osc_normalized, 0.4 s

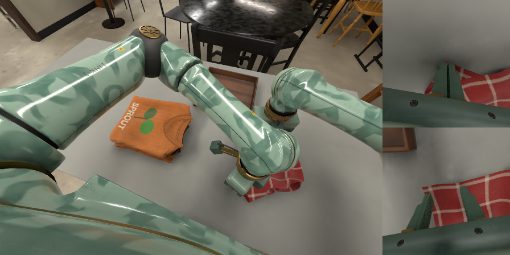R 483 -89 26, 0 -3 -100, 25 -97 3, 46. L 321 -55 13, 1 -1 -100, 94 -34 1, 1. Base. Camera 174 27 457, 49 21 -84, 39 -92 0

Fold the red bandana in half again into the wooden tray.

[-0.003, -0.004, -0.053, 0.000, 0.000, 0.000, 0.16, 0.000, 0.000, 0.000, 0.000, 0.000, 0.000, 1.00, 0.000, 0.000, 0.000]
